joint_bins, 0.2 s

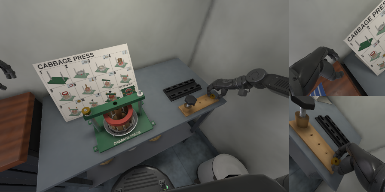R joints 84 78 -106 79 128 -39 -59, 457 -486 31, 0 1 -100, 81 59 1, 24, tips 15 26 124, 24 65 126, 6 65 126, -10 40 66, -21 39 60. L joints 111 79 -97 100 80 -67 26, 489 448 258, 0 0 -100, -100 -7 0, 45, tips 16 -17 125, 24 -77 126, 7 -77 126, -10 -40 66, -22 -39 59. Torso joints 290. Base. Head -9 49. Camera 88 -13 574, 61 -10 -78, -16 -99 1

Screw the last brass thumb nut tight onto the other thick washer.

127 128 128 128 129 129 127 21 129 125 128 127 131 128 128 131 128 128 128 128 128 128 128 128 128 128 128 128 128 128 119 128 128 128 128 128 128 128 128 128 128 128 128 128 128 128 128 128 128 128 128 128
